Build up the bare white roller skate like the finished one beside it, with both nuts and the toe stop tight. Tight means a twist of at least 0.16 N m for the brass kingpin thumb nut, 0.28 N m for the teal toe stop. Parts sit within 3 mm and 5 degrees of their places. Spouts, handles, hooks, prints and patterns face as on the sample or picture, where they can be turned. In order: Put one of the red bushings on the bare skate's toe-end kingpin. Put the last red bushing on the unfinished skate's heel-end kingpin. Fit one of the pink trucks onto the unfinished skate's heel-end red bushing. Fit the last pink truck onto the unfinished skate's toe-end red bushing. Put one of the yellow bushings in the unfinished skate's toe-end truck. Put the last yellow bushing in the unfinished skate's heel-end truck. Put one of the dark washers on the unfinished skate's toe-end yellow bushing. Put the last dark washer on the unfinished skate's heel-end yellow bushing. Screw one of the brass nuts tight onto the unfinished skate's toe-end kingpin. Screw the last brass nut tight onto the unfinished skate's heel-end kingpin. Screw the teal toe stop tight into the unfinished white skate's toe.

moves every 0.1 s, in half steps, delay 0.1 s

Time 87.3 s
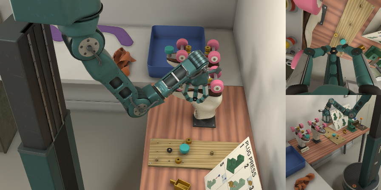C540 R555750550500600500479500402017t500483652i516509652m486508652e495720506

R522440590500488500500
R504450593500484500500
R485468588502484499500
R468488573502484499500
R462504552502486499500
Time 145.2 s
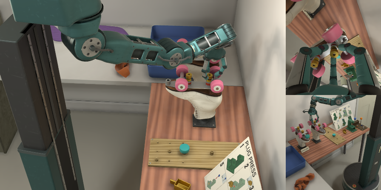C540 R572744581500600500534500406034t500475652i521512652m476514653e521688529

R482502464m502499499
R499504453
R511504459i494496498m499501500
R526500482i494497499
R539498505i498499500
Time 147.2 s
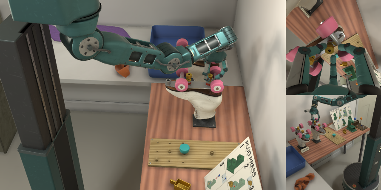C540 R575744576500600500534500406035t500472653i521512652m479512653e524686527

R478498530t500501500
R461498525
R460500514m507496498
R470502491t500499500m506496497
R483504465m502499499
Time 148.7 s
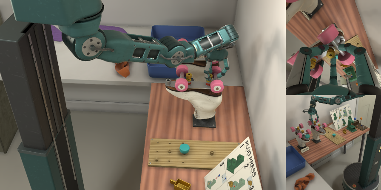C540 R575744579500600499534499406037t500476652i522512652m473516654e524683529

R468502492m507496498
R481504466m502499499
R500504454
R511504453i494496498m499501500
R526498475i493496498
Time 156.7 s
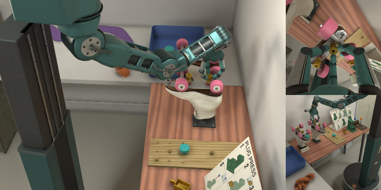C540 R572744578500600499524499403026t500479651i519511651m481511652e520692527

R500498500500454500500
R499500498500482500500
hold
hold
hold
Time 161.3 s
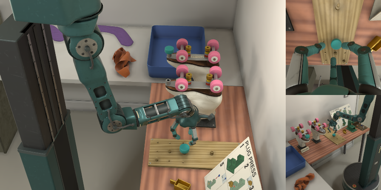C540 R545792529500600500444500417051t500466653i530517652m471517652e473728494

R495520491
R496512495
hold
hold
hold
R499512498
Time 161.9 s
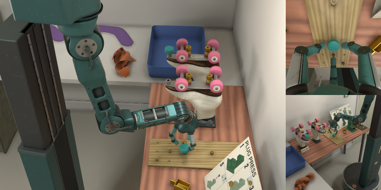C540 R545795527500600500443500418051t500466653i530517652m471517652e472728494

R499526498
R500534500
R503532500
R500524500
R500514500
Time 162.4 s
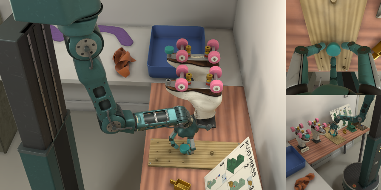C540 R544803527500600500443500418051t500466653i530517652m471517652e473728494

hold
hold
hold
Rt500505500i496498500m503498500
hold
Rt500505500m503498500
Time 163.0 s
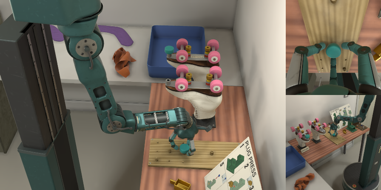C540 R545803527500600500443500418048t500468653i528516652m472516652e473728494

Rt500505500i496498500m503498500
Rt500505500i496498500m503498500
Rt500505500i496498500m503498500
Rt500500499i501500500m503498500
Rt500504498i495497498m504498498
Rt500508497i490494496m509495497
Rt500511496i488493495m511494495
R500492500t500508498i491495497m508495497
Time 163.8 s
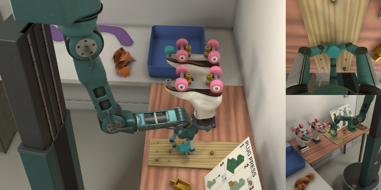C540 R544803527500600500443500418037t500474652i524514652m476514652e473728494

R500480500t500508497i491495496
R497460502500498500500i490494496m509495497
R491436507500492500500
R480416516500482500500t500509497i489494496m510494496
R467408526500472500500t500510496i488493495m511493495
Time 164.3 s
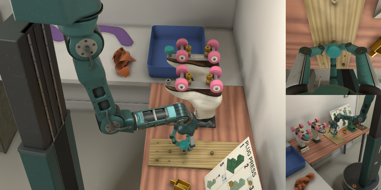C540 R543793528500600500446500416036t500475652i523513652m476514652e470729494

R459410535500466500500t500511496i487492495m513493495
R455416540500462503500
R456420545500460503500i487492494
R459422548501460502500
R460426549501462502500
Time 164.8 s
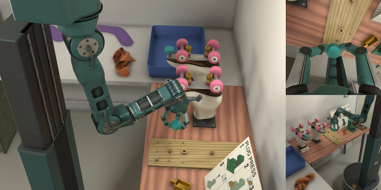C540 R533771538501600500476500403036t500475652i523513652m477513652e470729495

R461428554501462502500
R463430557498462501500
R466432560498460501500
R471434563501460502500
R478438566501460502500
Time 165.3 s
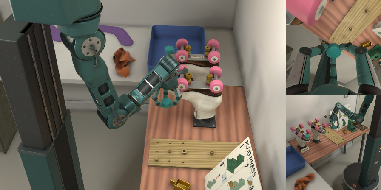C540 R523753552501600499510499401036t500475652i523513652m477514652e477726503

R485446568501462502500
R493456566500462500500
R503468566500462500500
R516480566501462502500
R524490560501466502500
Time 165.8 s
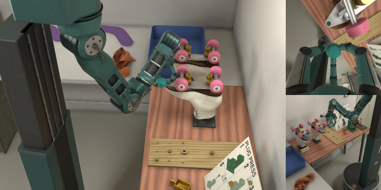C540 R520742568501600500541499409036t500475652i523513652m477514652e486721515

R529496551501470502500
R528502539500476500500
R522502528500482500500
R515502519500490500500
R509500511502494499500
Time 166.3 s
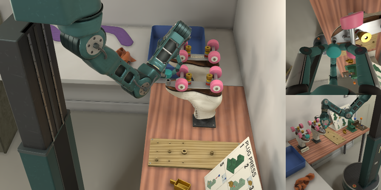C540 R527741580500600499563500422036t500475652i523513652m477514652e496712526

R505500503
hold
hold
hold
R498508501
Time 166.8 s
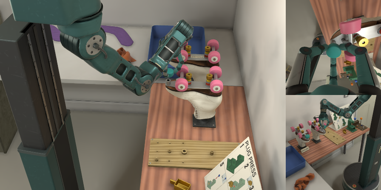C540 R528742581500600500564500423036t500475652i523513652m477514652e496712526

R498516501
R497520500
R499518498
R500514500
R500510500
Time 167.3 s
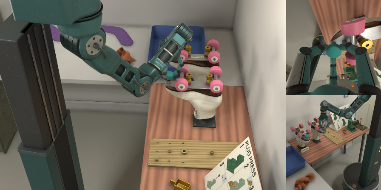C540 R528746582500600500564500423036t500475652i523513652m477514652e495713525

hold
hold
R500498500
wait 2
R500500500
R500500500500506500500
R500500500500534500500
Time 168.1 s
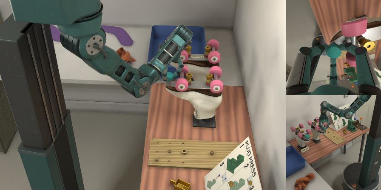C540 R528747581500600500564500423036t500475652i523513652m477514652e495713525

R500500500500564500500
R500500500500580500500
R500500500500582500500
R500500500500584500500
R500500500500578500500
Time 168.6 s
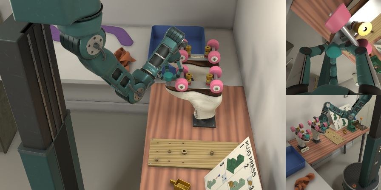C540 R528747582500600500510500400036t500475652i523513652m477514652e490717522

R500500500502550499500
hold
hold
hold
R500496500498498501500t500505498i493496497m507496497
R499494498498496501500t500499500i499500500m501500500
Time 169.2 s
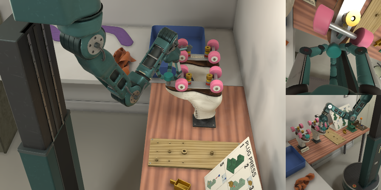C540 R528747581500600500480500402036t500475652i523513652m477514652e486719520

R499494498500494500500i501500500m499500500
R499494498502488499500t500499500i501501500m499501500
R499496498500458500500t500498500i502501500m498501500
R499498498500428500500t500497500m498501500
R502500499500416500500t500494500i503502500m497502500
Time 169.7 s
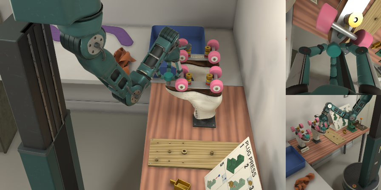C540 R528746581500600500494500400040t500472653i525515652m475514652e487719521

R500502503500426500500t500496500i502501500
R488502517500454500500
R473500524
R474500493
R484498457
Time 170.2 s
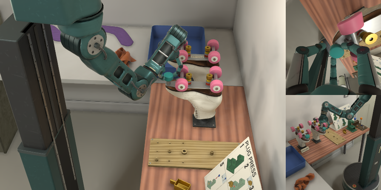C540 R525746584501600500544500410051t500468653i531518653m472516652e491716524

R500502449
R514502466i492495498
R533500494i493496498
R546500520i498499499
R540500532t500504499i501500500
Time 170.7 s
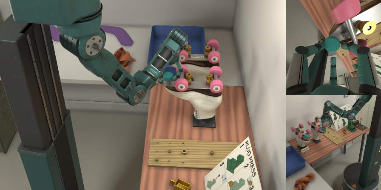C540 R528746577500600501544500410051t500462654i527515652m472516652e493716522

R522502534t500506498
R489500534
R464498536t500501500
R457500523t500499500m506497499
R465502504m507496499
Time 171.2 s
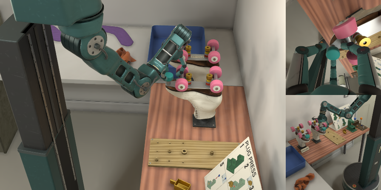C540 R529746584500600500543500410052t500468652i528516652m466520653e494714526

R481502469t500499500
R493502442500500503500m501500500
R503502439
R512502460i492496499
R530500497
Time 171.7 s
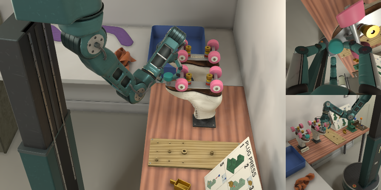C540 R525746577500600500544500410050t500467652i530517652m472516652e490718520

R544500524i499499500
R540502535t500505499
R522502534t500506499
R490500533
R466498534t500501500
